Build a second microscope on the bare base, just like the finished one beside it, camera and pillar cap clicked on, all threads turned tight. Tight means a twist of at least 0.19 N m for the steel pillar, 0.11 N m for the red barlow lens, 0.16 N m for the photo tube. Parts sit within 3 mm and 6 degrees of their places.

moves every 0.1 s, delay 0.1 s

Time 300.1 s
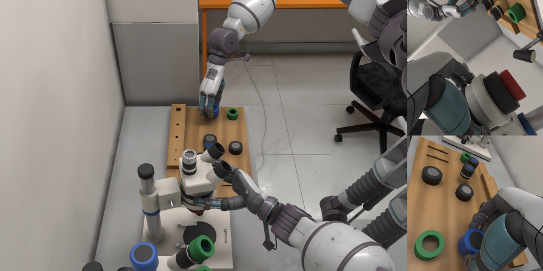C544 R513752543501600500450501413045t521523653i534589655m509589655e597648636 L503708417401489503497499400081t521493653i534391655m509391654e612658305

Rt501505499i500497499m500497499
Rt502517497i499493498m500493497
Rt503529494i498489497m499488496
Rt503530493i498486497m499487496
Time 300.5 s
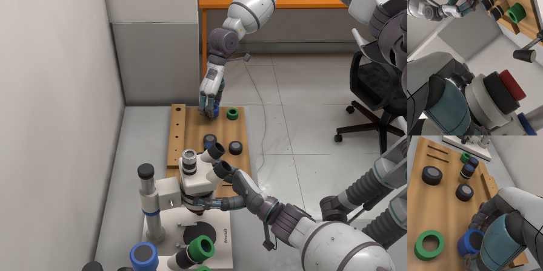C544 R513752543501600500450501413042t522525653i534587655m509587654e597648636 L503708417401489503497499400081t521493653i534391655m509391654e612658305

Rt502530492i498485496m499485495
Ri498484496
hold
hold
R500491499
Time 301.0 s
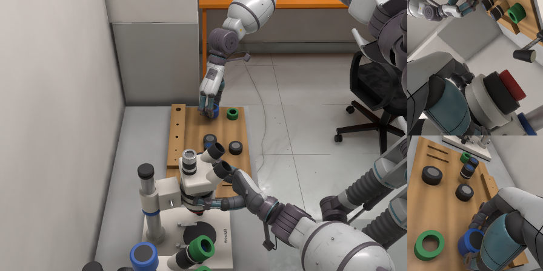C544 R513752543501600500450501413041t521526653i534588655m508587654e597648636 L503708417401489503497499400081t521493653i534391655m509391654e612658305

R501481497
R501470489500498501500
R502464479500495501500e496489498
R501461465499492501500e485486493
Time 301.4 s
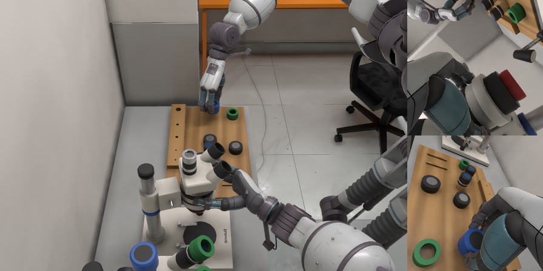C544 R514741539500600500453500412041t521526653i534588655m508587654e598646636 L503708418401489503497499400081t521493653i534391655m509391654e612658305

R500462455499491500500e473484487
R498463449499490500500e466484483
R497464449500489501500e464484480
R495463449500489502500e464483478
